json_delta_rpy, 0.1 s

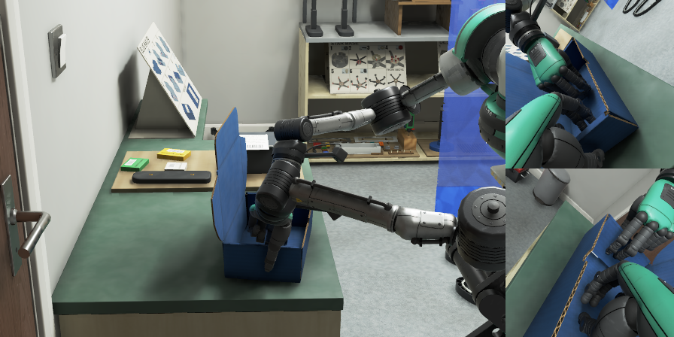R 524 3 16, 14 -1 -99, 18 98 2, 12, tips 15 36 122, 23 60 123, 6 66 125, -10 41 64, -22 40 59. L 548 146 44, 20 -7 -98, 15 99 -4, 34, tips 15 -29 125, 24 -79 126, 6 -77 125, -10 -41 66, -21 -39 59. Base. Camera 591 1396 682, -1 -94 -35, -100 1 -1

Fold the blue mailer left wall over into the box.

{"right": {"grip": 0.23}, "left": {"grip": 0.31}}
